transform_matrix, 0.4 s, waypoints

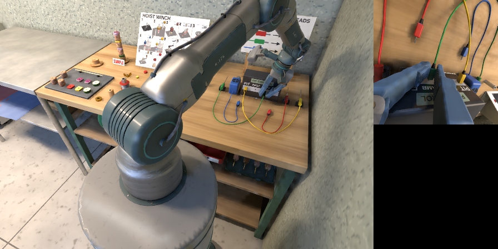R 631 -309 55, 4 29 -96, 16 94 30, 13. Base. Camera -261 -171 643, 71 18 -68, 23 -97 -2
matrix: -0.987 0.155 0.044 0.631 0.161 0.943 0.292 -0.309 0.004 0.296 -0.955 0.055; gripper: 0.013
base: 0.000 0.000 0.000

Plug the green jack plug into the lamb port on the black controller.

matrix: -0.987 0.153 0.048 0.641 0.160 0.943 0.291 -0.311 -0.001 0.295 -0.955 0.055; gripper: 0.000
